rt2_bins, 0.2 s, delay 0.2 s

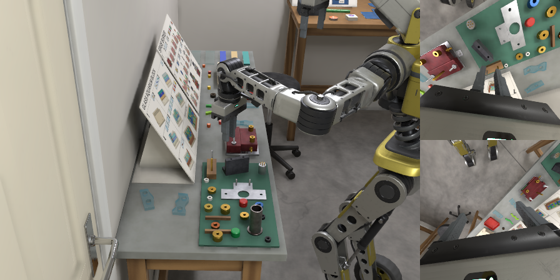R 339 36 363, 0 0 -100, 0 100 0, 110. L 350 481 151, -1 -1 -100, 0 100 -1, 20. Camera -366 1484 889, 53 -67 -52, -78 -62 1

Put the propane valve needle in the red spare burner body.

0 128 128 128 128 128 128 0 135 136 116 128 128 128 209
